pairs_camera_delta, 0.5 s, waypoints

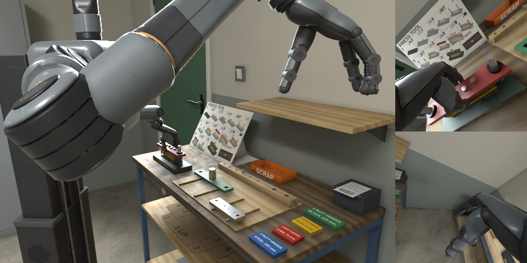R 200 -74 482, 3 96 27, 100 0 -9, 96, tips 17 -13 122, 29 106 123, 6 107 125, -18 107 121. L -139 85 1568, 3 96 26, -86 16 -49, 42, tips 16 -17 124, 26 -75 125, 6 -76 125, -15 -76 121. Base. Camera 590, -3 -96 -27

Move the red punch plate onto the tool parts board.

R: position x=-1 y=+0 z=-1 rotation rx=+0.1 ry=+0.0 rz=+0.0 | L: position x=+0 y=-66 z=-18 rotation rx=+0.3 ry=+0.0 rz=-0.2 grip=-15 thumb thumb_x=+3 thumb_y=-32 thumb_z=-9 index index_x=-2 index_y=+20 index_z=-5 middle middle_x=+0 middle_y=+10 middle_z=-3 ring ring_x=+0 ring_y=+6 ring_z=-1 | base forward=+0 left=+0 turn_left=+0.0
